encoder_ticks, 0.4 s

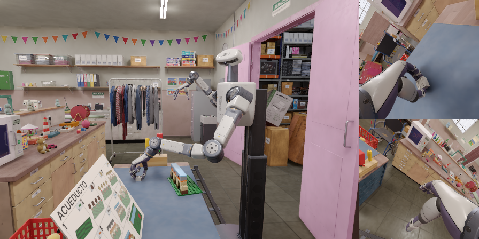R joints -44 73 89 122 92 -98 15, 339 -477 451, 0 0 -100, 100 0 0, 96, tips 15 -12 123, 21 106 124, 4 106 125, -13 107 122, -28 104 102. L joints 31 24 -37 82 16 -62 20, 636 201 33, 2 15 -99, -98 18 0, 27, tips 16 -26 124, 24 -68 125, 6 -68 125, -10 -40 63, -22 -39 57. Torso joints 800. Base. Camera 491 1399 522, -7 -99 -13, -100 7 0
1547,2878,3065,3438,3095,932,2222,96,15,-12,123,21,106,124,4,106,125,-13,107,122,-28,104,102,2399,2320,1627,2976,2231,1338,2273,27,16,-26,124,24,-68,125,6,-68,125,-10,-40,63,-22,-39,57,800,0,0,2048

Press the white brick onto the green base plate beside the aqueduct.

1547,2878,3065,3438,3095,932,2222,96,15,-12,123,21,106,124,4,106,125,-13,107,122,-28,104,102,2399,2320,1627,2976,2231,1338,2273,12,17,-44,119,23,-60,123,6,-59,122,-10,-40,59,-21,-40,54,800,0,0,2048
